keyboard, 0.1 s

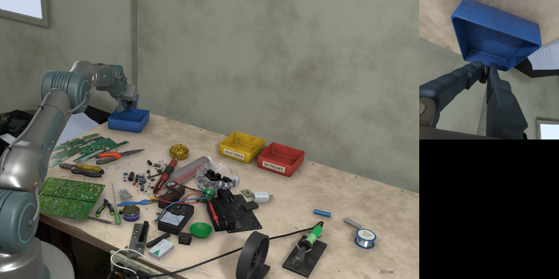R -268 766 1774, 12 71 69, -98 -1 19, 14. Camera 1590, 3 45 89, 100 -6 0

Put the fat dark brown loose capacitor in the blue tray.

> a1 f1 w1 x5
